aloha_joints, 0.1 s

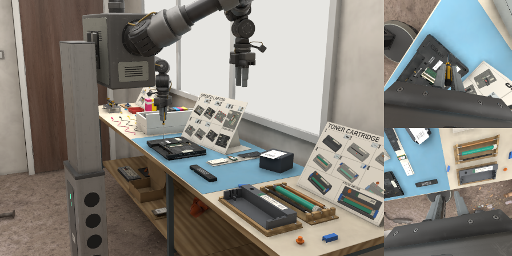R joints 128 40 -123 123 -69 20 -12, 449 -290 1241, 0 0 -100, 0 -100 0, 30. L joints 69 60 -96 93 -67 -12 58, 454 456 956, 0 0 -100, 90 45 0, 14. Torso joints 932. Base. Camera -498 -1609 1457, 47 85 -24, 88 -48 0
[1.207, 1.039, -1.669, 1.624, -1.162, -0.206, 1.013, 0.12, 2.230, 0.702, -2.150, 2.145, -1.203, 0.343, -0.204, 0.27, 0.932, 0.000, 0.000, 0.000]

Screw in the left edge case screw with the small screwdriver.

[1.160, 1.041, -1.592, 1.612, -1.195, -0.217, 1.524, 0.00, 2.230, 0.701, -2.150, 2.145, -1.203, 0.343, -0.203, 0.27, 0.932, 0.000, 0.000, 0.000]
